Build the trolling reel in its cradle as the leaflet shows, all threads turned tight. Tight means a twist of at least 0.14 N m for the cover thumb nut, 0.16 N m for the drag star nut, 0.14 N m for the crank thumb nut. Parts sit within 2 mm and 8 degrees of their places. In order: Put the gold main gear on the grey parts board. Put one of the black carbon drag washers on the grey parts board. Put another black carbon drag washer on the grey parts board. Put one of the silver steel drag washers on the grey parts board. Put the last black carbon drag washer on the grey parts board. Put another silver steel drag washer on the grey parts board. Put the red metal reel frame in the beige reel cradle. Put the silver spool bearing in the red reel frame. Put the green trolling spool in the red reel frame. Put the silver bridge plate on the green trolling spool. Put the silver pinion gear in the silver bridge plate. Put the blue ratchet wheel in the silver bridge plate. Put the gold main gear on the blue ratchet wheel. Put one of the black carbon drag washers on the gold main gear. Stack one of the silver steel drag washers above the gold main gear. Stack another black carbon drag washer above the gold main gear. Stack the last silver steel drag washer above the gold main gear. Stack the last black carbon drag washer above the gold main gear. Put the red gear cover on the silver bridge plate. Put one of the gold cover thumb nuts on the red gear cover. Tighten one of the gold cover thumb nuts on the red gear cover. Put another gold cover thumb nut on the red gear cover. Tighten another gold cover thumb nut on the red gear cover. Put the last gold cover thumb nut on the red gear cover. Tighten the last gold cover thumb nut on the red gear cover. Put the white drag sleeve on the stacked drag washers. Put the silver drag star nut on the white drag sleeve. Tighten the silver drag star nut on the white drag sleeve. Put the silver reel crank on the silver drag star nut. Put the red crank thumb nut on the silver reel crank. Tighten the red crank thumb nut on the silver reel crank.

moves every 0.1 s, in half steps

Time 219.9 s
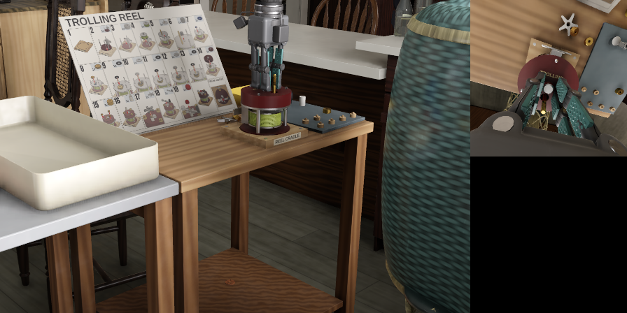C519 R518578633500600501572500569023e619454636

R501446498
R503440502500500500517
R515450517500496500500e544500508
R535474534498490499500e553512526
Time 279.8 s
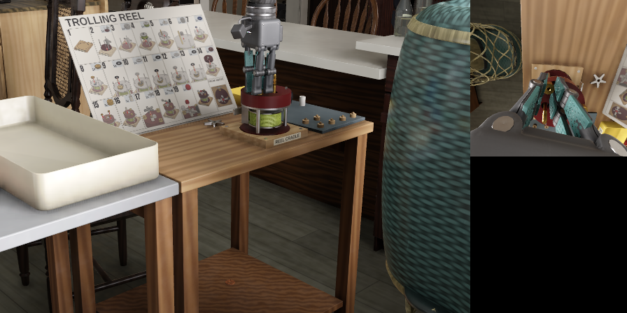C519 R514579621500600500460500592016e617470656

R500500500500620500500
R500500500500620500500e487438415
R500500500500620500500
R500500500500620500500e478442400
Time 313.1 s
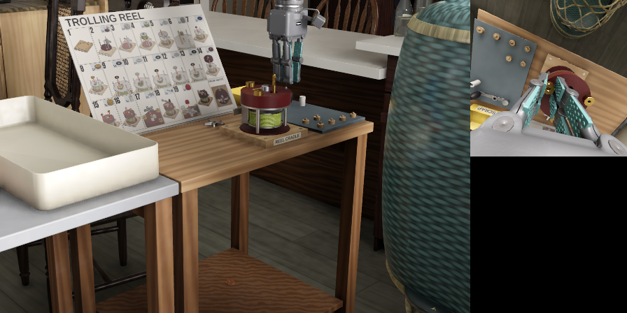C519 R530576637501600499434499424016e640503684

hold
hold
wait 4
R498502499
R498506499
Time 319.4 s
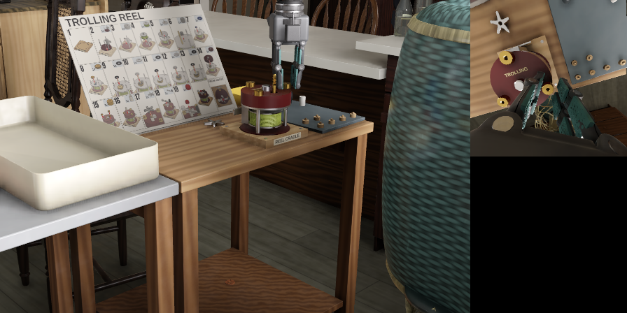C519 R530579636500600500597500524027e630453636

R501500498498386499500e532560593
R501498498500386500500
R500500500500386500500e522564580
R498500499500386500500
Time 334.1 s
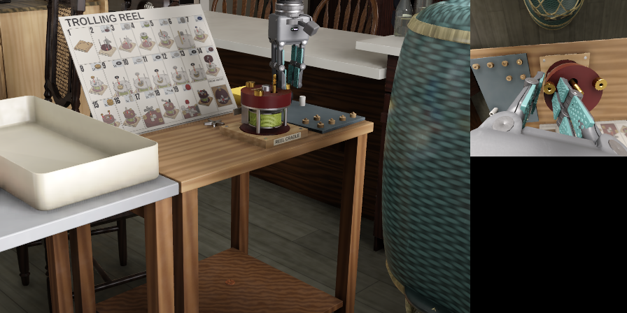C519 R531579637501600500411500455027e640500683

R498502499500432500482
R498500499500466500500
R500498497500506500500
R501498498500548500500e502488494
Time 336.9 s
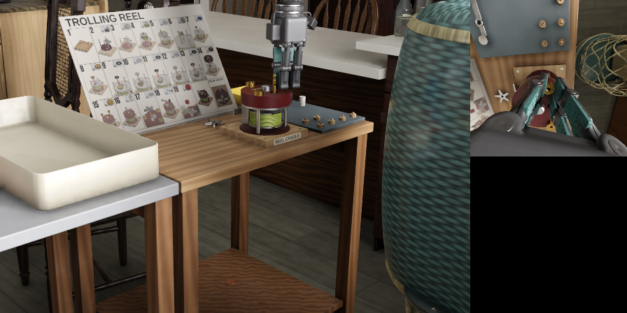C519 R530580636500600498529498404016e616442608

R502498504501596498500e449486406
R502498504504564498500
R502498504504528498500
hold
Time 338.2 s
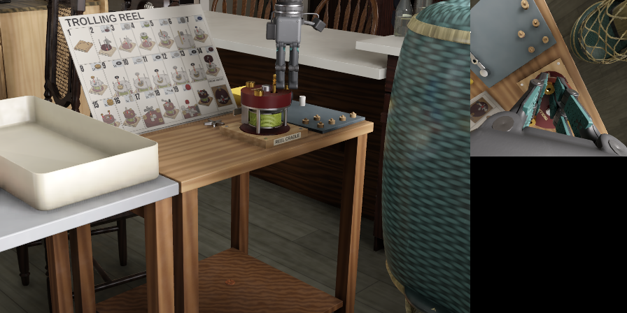C519 R530580636500600499492499400016e608440594

R502498501500468500511
R502498501500434500500e536506558
R502498501500410500500
R502500501500396500500e554518597
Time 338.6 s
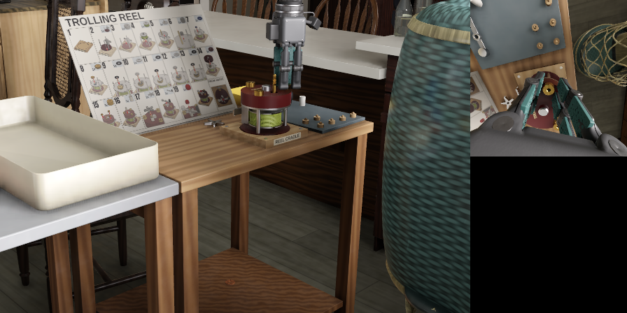C519 R530580636501600499533499406027e614441604

R498500499500388500500
R500500500500388500500e554534607
R500500500500388500500
R500500497500388500500e547548604
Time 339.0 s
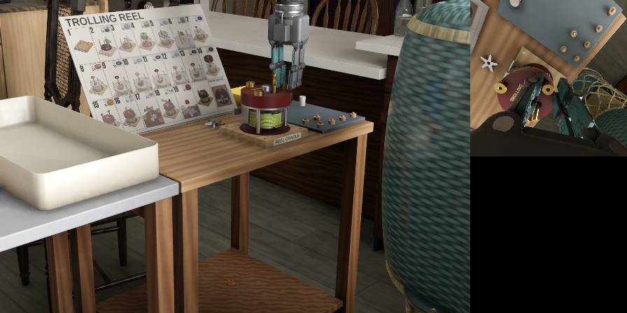C519 R530579636501600500592499461027e625448626

R500500497500388500500
R501502498498388499500e537556596
R501500498498388499500
R500500500499390502500e530562586
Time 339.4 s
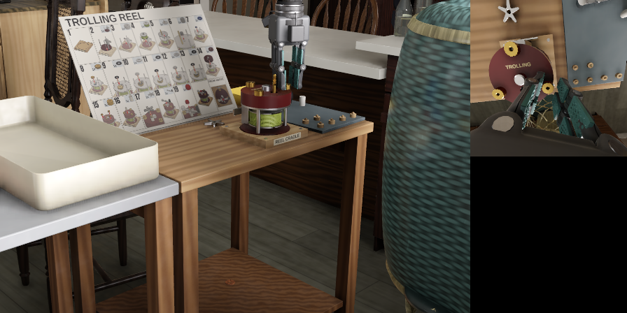C519 R531579636501600499591499542027e633460646

R500500500499390502500
R500502500500388500500e519564575
R498502499500388500500
R498500499500388500500e512562560
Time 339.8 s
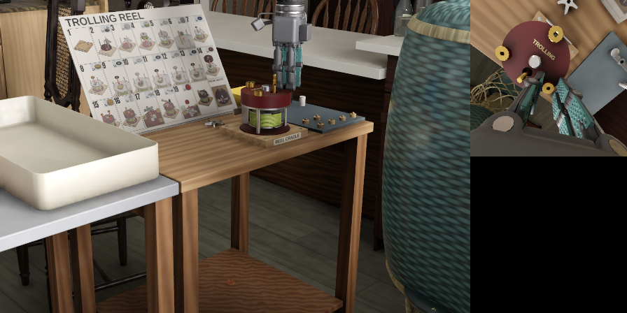C519 R531580637500600499530500595027e638473662

R500498500500388500500
R500500500500388500500e508558549
R498502499500388500500
R498502499500388500500e501552541
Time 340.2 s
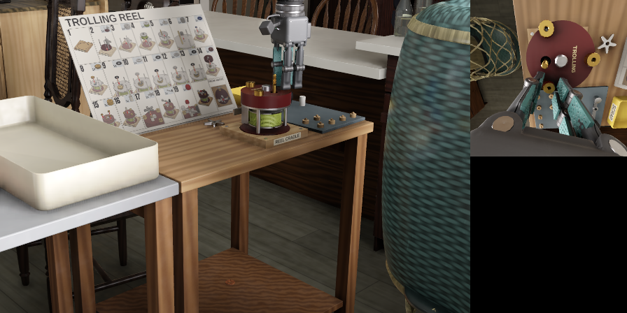C519 R531580637500600500450501586027e640485672

R498500499500388500500
R500500500500388500500e502548534
R500500500500390500500
R498500499500392500500e499542527
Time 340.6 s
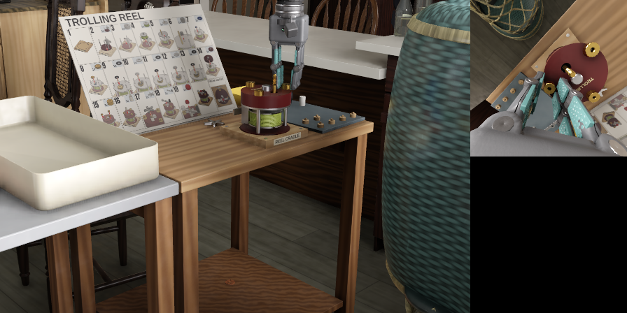C519 R531580637500600500402500522027e640495679

R498500499500404500500
R500500497498418499481
R501500498500448500500e499520512
R498500499
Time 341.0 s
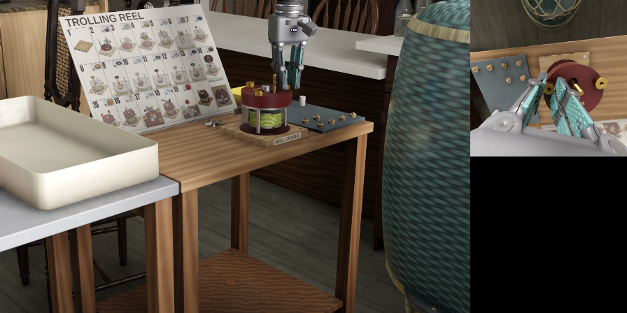C519 R530579637500600499407500464017e639501683

R500500500500524500500
R502500501498564499500
R503500500500592500500e503470480
R503500500501604498500
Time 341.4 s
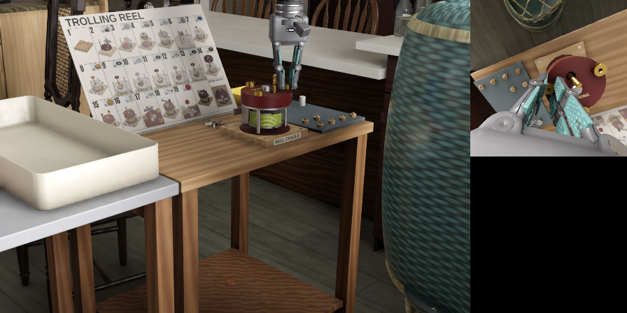C519 R530579637500600499400500501016e640497681

R503500500501610498500e501458473
R503500500501612498500
R503500500500612497500e497454468
R503500500500614497500
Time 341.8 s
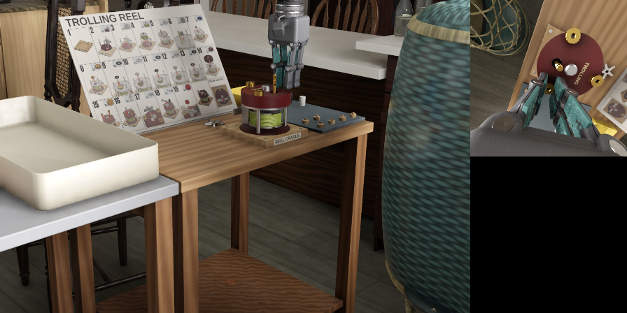C519 R530580637500600499431500572016e640488675

R503500500500616497500e496446459
R503500500500618497500e493444457
R503500500500618497500
R503500500500620497500e488438443
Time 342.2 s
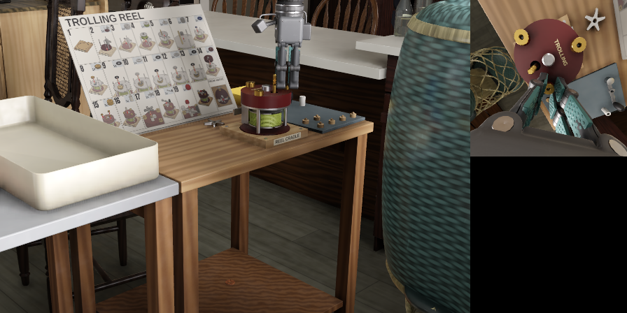C519 R530580637500600499508501600016e639477665

R503500500500622497500
R503500500500624497500e480434427
R503500500500624497500e477434422
R503500500501622498500e471434415
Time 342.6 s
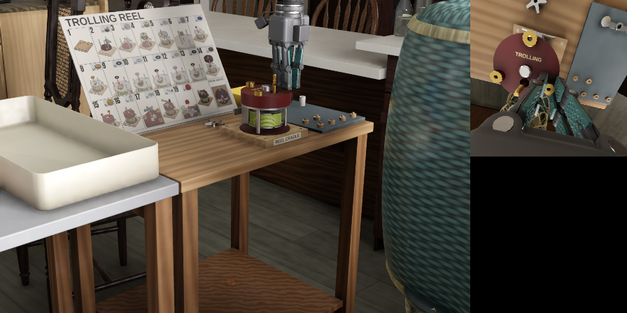C519 R530580636500600499583501556016e635463651

R503500500502620497500
R503500500500618497500e461440402
R503500500500604497500e464450412
R502500501501580498500
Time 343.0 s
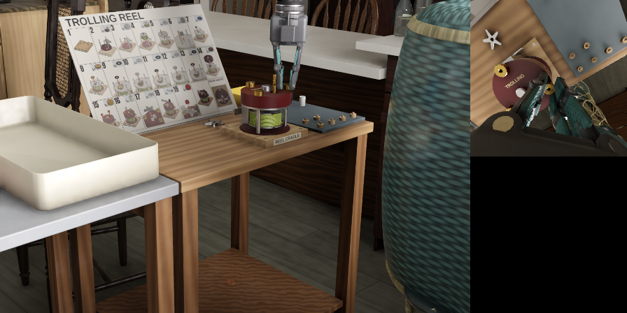C519 R530580636499600499598500478016e629451633

R502500501502560497500e472474444
R502500501501554498500
R502500501501552498500
R502500501501550498500
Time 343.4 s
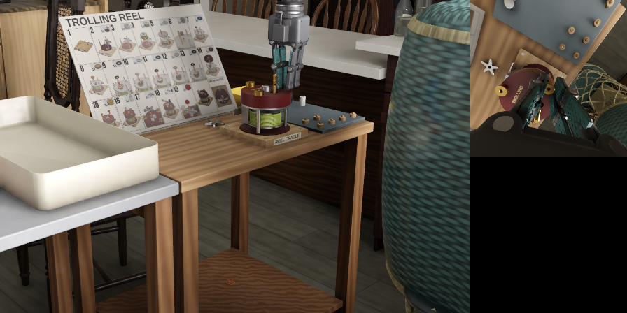C519 R530580636500600499581500441016e624447622

R502500501501544498500e479484461
R502500501501526498500
hold
hold
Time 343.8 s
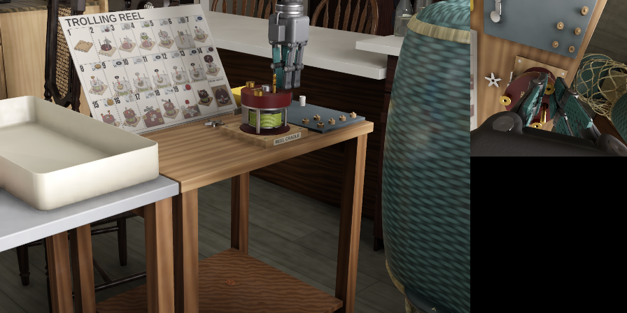C519 R530580636500600499568499426016e621445617

R502500501501522498500
R502500501501540498500
R502500501501532498500
hold
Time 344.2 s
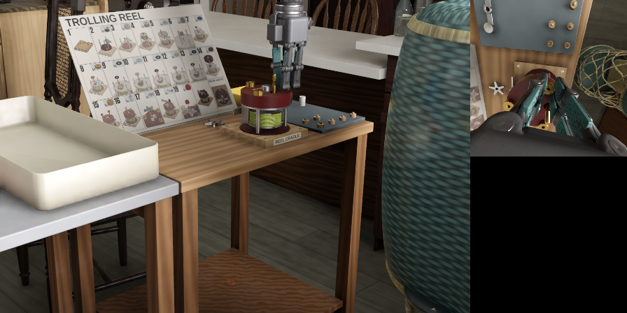C519 R530580636500600499553499415016e618443612

hold
R502500501500500500500
hold
hold
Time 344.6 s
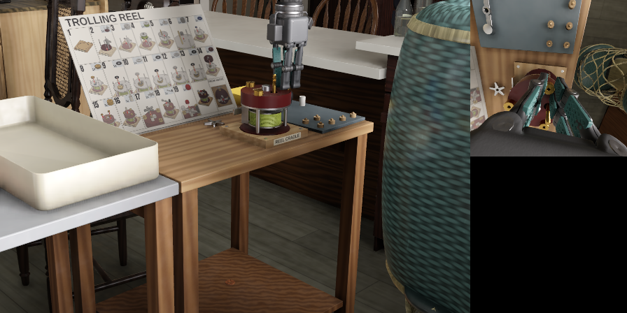C519 R530580636500600499553499415016e618443612

hold
hold
R500500500
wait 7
R500500500500500500511
hold
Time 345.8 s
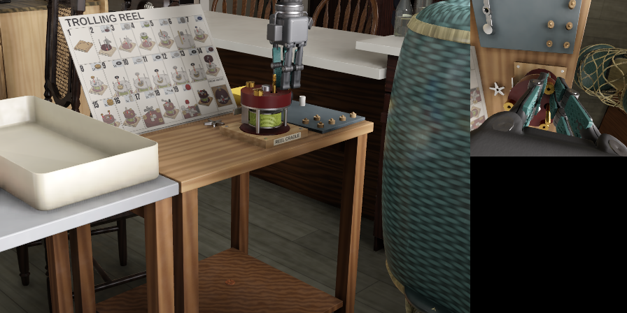C519 R530580636500600499553499415024e618443612

hold
hold
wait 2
R500486500
R500470500
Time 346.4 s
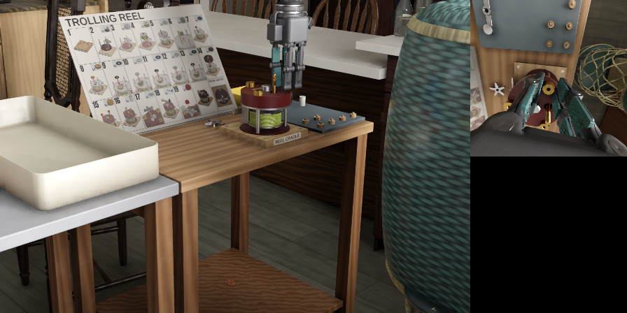C519 R530579636500600499553499415027e619443611

R500454500
R494446501500494500503e531494496
R475440506500480500500e525502514
R457450513500464500500e506512535
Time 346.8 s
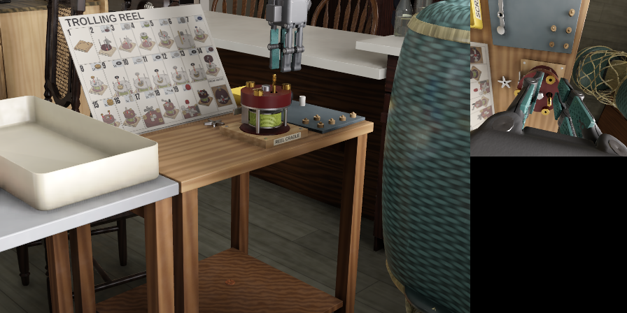C519 R528568637500600499558500419030e625442611

R439492517501450498500e472526559
R433534519501444498500
R438552518500450500500
R452548514499460502500
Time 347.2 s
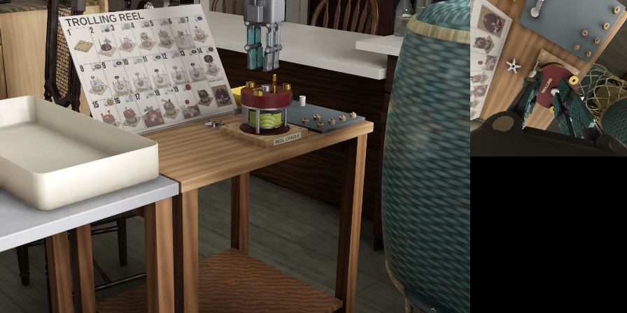C519 R515571641501600500584499446030e616448624

R467534507500470503500
R478522506502480501500
R489510502
hold
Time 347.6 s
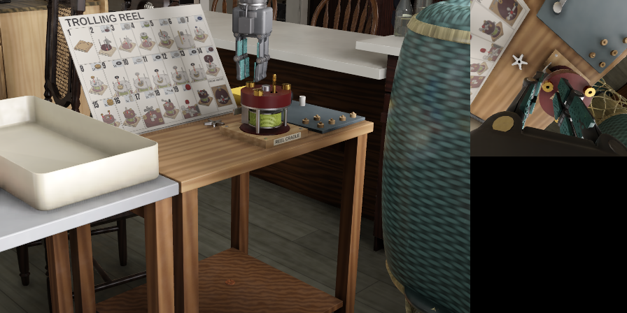C519 R510576642500600500591500459030e610452629

hold
hold
hold
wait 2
R500506500
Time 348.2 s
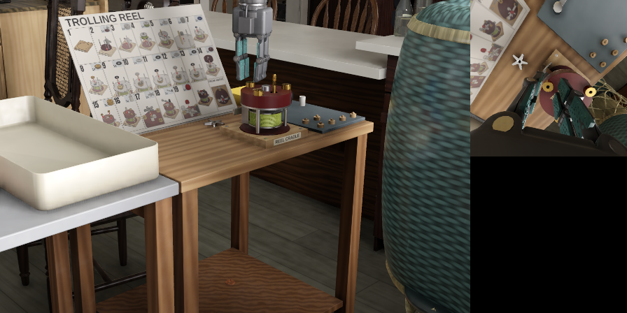C519 R510576642500600500591500459030e610452629

R498512499e496506509
R498516499
R498514499500500500479
R500510497
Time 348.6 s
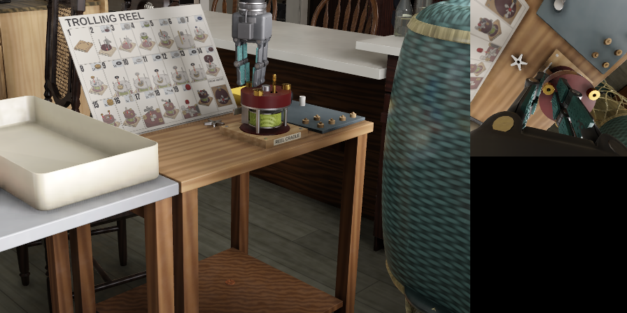C519 R510579642500600500591500459018e609453630

hold
hold
hold
R502500501500510500500
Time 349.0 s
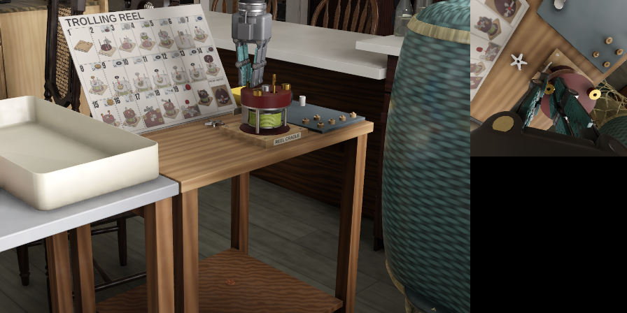C519 R510580642500600500591500458016e609453630

R502500501500522500500
R502500501500528500500
R502500501500526500500
R502500501501518498500
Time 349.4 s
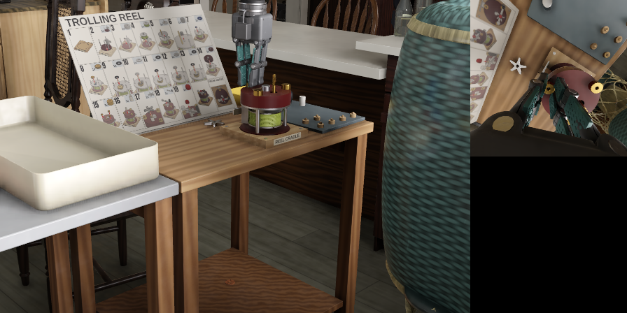C519 R510580642500600499583500444016e607451626

hold
hold
R502500501500502500500
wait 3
R502500501500510500500e500498497
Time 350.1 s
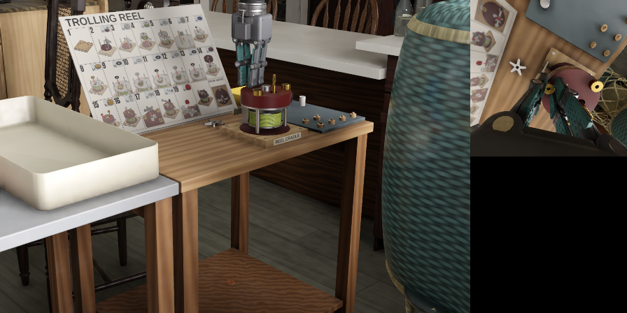C519 R510580642500600500582500443016e606451625

R502500501500520500500e496496489
R502500501500524500500
R502500501500522500500
R500500500500492500500
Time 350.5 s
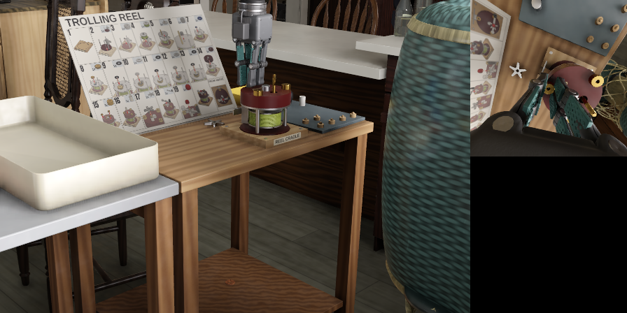C519 R510580642500600499574500432016e605450623

hold
hold
hold
hold
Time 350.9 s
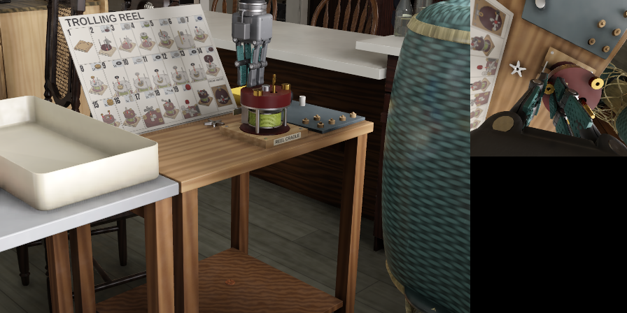C519 R510580642500600499578500437016e606450624

R500500500500500500511
hold
hold
hold
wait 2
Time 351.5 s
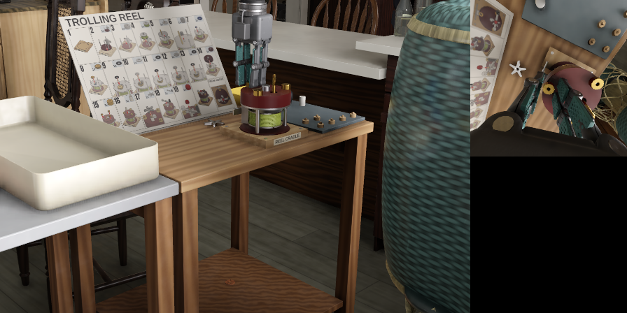C519 R510580642500600499578500438027e606450624

R500486500
R500472497500500500503
R502458491500496500500e523490493
R505450481501490498500e530490493
